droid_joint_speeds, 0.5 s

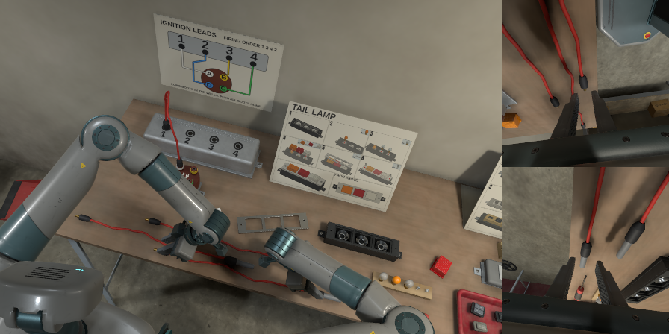R joints 109 70 -120 137 -110 109 -27, 410 -497 62, 1 -57 -82, 100 3 0, 41. L joints 113 -14 -117 104 -63 89 14, 403 -23 62, -1 57 -82, -100 -1 0, 26. Torso joints 618. Base. Camera -49 -296 1221, 57 7 -82, 25 -96 9

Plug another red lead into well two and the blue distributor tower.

[-0.17, -0.05, -0.08, -0.03, -0.17, -0.10, 0.12, 0.68, -0.19, 0.00, -0.04, -0.01, -0.16, 0.01, 0.09, 0.80, 0.000, 0.000, 0.000, 0.000]
